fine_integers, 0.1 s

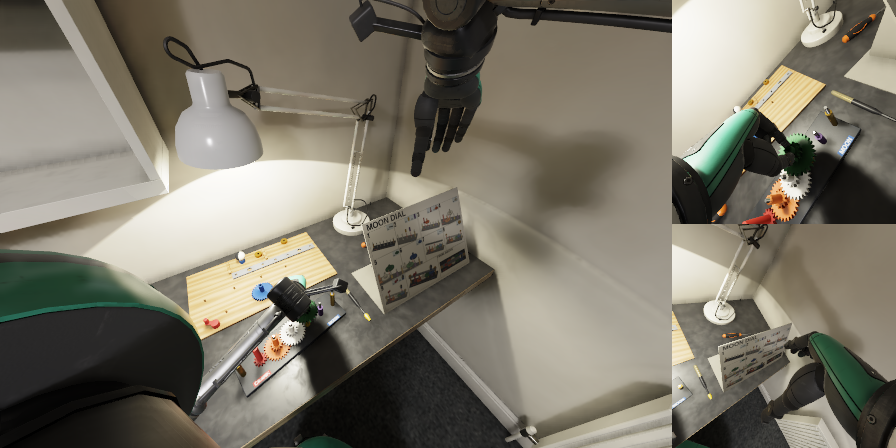R 488 86 524, 0 0 -100, 100 0 0, 96, tips 15 -12 123, 21 106 124, 4 106 125, -13 107 122, -28 104 102. L 348 291 120, 2 -1 -100, -73 -68 -1, 2, tips 15 -35 125, 16 -58 126, 7 -45 63, -10 -42 56, -22 -41 51. Base. Camera 94 41 672, 69 38 -62, 47 -88 -2
48843,8568,52398,-22215,-22210,31,9600,1493,-1202,12307,2112,10563,12424,394,10632,12533,-1255,10667,12163,-2815,10435,10223,34833,29091,12011,-28820,12485,-340,206,1498,-3470,12468,1568,-5827,12582,686,-4523,6300,-1033,-4198,5607,-2184,-4134,5117,0,0,0

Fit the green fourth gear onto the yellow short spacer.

48854,8565,52391,-22215,-22211,32,9600,1492,-1200,12307,2113,10562,12425,393,10631,12533,-1256,10666,12164,-2816,10434,10224,34849,29079,11589,-28820,12498,-348,0,1673,-4863,12048,1771,-4415,12089,683,-4520,6283,-1054,-4223,5574,-2122,-4058,5134,-6,7,-3
